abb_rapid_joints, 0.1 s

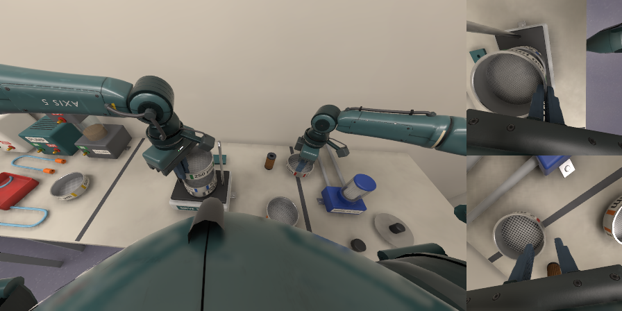R joints 81 63 -100 107 80 -74 -11, 424 -303 82, 1 0 -100, -84 55 -1, 36. L joints 106 33 -105 122 -81 78 -39, 351 95 205, -1 1 -100, -83 56 1, 4. Torso joints 428. Base. Head -7 50. Camera 106 -9 551, 64 -8 -76, -12 -99 0
T_ROB_R: MoveAbsJ [81.4,62.6,-100.3,106.8,80.5,-73.9,-10.8], vmax, fine, tool0;
T_ROB_R: g_MoveTo 35.5;
T_ROB_L: MoveAbsJ [106.4,33.5,-105.2,121.6,-80.9,78.5,-38.6], vmax, fine, tool0;
T_ROB_L: g_MoveTo 3.9;
Set_torso [427.7];
Set_base [0.0,0.0,0.0];
Set_head [-6.9,49.9];

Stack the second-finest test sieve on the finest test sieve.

T_ROB_R: MoveAbsJ [81.4,62.6,-100.3,106.7,80.4,-73.8,-10.8], vmax, fine, tool0;
T_ROB_L: MoveAbsJ [104.4,32.9,-108.3,121.9,-84.5,75.5,-37.6], vmax, fine, tool0;
T_ROB_L: g_MoveTo 0.0;
Set_base [0.2,0.0,0.0];
Set_head [-7.0,49.9];
